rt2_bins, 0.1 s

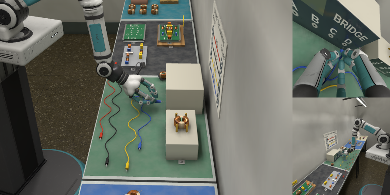R 647 109 59, 77 22 -59, 9 -96 -25, 12, tips 0 -14 147, 13 -4 147, 8 11 146, -8 12 147, -13 -5 147. Base. Camera 1148 -1272 1037, -30 78 -55, 94 35 -1

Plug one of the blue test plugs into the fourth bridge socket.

0 130 129 128 128 127 127 238 128 128 128 128 128 128 128 128 128 128 127 128 128 128 128 128 128 128
